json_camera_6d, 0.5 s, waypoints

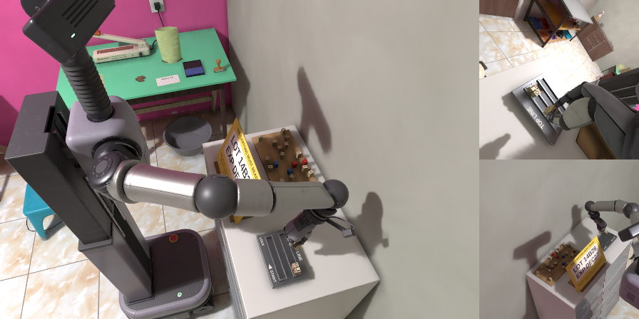R 162 233 864, 13 60 79, -92 36 -13, 5, tips 13 27 104, 13 51 105, 5 38 53, -9 36 47. Base. Camera 899, -2 -65 -76
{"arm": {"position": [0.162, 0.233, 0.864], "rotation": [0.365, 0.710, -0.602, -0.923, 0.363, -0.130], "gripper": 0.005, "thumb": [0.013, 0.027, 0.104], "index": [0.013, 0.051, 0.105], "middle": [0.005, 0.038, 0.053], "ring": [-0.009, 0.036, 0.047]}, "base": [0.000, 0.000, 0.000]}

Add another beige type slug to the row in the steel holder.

{"arm": {"position": [0.151, 0.262, 0.852], "rotation": [0.255, 0.734, -0.629, -0.959, 0.276, -0.067], "gripper": 0.000, "thumb": [0.014, 0.038, 0.101], "index": [0.014, 0.039, 0.102], "middle": [0.005, 0.038, 0.053], "ring": [-0.009, 0.035, 0.048]}, "base": [0.000, 0.000, 0.000]}
